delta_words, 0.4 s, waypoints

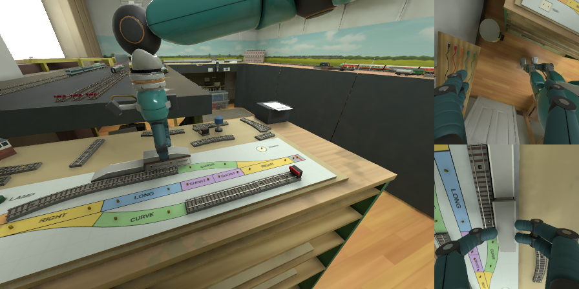R -125 202 316, 2 100 -1, -34 1 94, 25, tips 0 -23 129, 12 20 130, -12 20 130. L -388 -89 -228, 0 100 0, 79 0 61, 126, tips 0 75 145, 12 -74 147, -12 -74 147. Base. Head -43 30. Camera 253, 0 49 87, 100 0 0

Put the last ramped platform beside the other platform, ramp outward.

R left 3 down 16 near 1 close 15t500511494i500493496m500491496 L right 0 tipaway 0 B500500500 E501500
